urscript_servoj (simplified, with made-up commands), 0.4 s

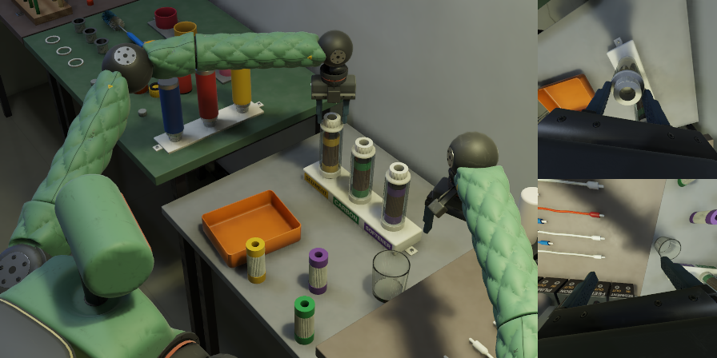R joints 154 69 -129 114 -63 102 -140, 591 -454 233, 0 0 -100, 0 100 0, 110. L joints 116 19 -111 72 -63 87 81, 919 33 132, 0 0 -100, 56 -83 0, 54. Torso joints 509. Camera -467 -785 1292, 61 45 -65, 58 -81 -2
right: servoj([2.6857, 1.2059, -2.2564, 1.9891, -1.1065, 1.7765, -2.4402])
right: rq_move(0)
left: servoj([2.0202, 0.3292, -1.9324, 1.2492, -1.1056, 1.5140, 1.4198])
left: rq_move(130)
set_torso([0.509])

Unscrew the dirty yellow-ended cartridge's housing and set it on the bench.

left: servoj([1.9662, 0.3484, -1.8353, 1.2527, -1.1828, 1.5634, 0.5203])
